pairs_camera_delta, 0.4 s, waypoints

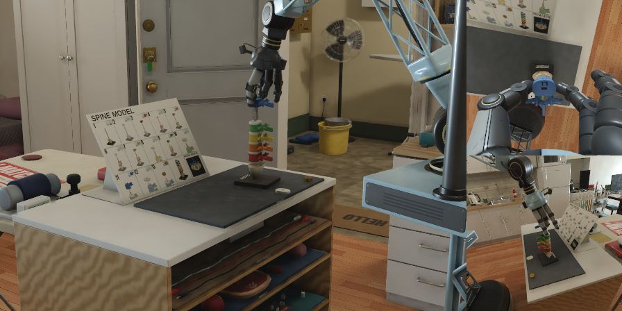R 76 -185 2201, -24 90 38, 48 -23 84, 38, tips 0 -32 175, 30 94 176, 0 29 177, -30 95 176. Base. Camera 638, 0 -97 -24

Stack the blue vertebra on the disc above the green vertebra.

position x=+1 y=+5 z=+1 grip=-15 thumb thumb_x=+0 thumb_y=+17 thumb_z=-5 index index_x=+0 index_y=+0 index_z=+0 middle middle_x=+0 middle_y=-26 middle_z=-9 ring ring_x=+0 ring_y=+0 ring_z=+0 | base forward=+0 left=+0 turn_left=+0.0
